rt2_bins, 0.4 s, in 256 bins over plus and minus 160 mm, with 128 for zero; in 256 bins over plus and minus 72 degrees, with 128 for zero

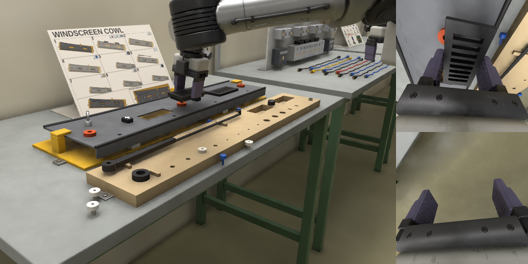R 431 -241 153, 0 0 -100, 0 -100 0, 94. L 444 494 80, 8 8 -99, -87 -49 -10, 56. Base. Camera -566 878 344, 87 -36 -34, -38 -93 2

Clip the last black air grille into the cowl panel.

0 128 128 128 128 128 128 0 115 192 127 130 126 128 131 128 128 128
